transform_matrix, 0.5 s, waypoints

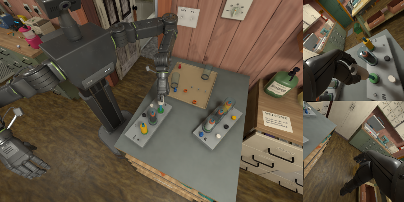R 323 -383 1174, 0 0 -100, 100 0 0, 81, tips 13 -10 103, 18 89 104, 3 90 105, -11 90 102, -24 88 86. L 413 160 1044, 2 2 -100, -64 76 0, 27, tips 12 -18 104, 20 -57 105, 5 -59 105, -8 -36 47, -19 -35 42. Base. Camera 697 -198 1651, -41 41 -81, 75 67 -4
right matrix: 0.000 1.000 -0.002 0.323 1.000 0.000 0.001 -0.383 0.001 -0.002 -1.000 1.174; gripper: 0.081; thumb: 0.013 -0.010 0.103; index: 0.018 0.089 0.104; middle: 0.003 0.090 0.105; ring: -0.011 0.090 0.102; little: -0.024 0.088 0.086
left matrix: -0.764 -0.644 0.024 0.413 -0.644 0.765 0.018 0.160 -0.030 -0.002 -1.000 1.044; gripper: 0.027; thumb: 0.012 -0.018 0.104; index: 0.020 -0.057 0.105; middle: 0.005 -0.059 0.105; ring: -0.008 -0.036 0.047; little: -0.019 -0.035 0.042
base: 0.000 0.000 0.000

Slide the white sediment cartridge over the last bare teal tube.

right matrix: 0.000 1.000 -0.002 0.323 1.000 0.000 0.000 -0.382 0.000 -0.002 -1.000 1.174
left matrix: -0.764 -0.644 0.023 0.415 -0.644 0.765 0.018 0.158 -0.029 -0.002 -1.000 0.972; gripper: 0.013; thumb: 0.013 -0.034 0.100; index: 0.019 -0.051 0.103; middle: 0.005 -0.051 0.102; ring: -0.008 -0.037 0.047; little: -0.018 -0.035 0.043
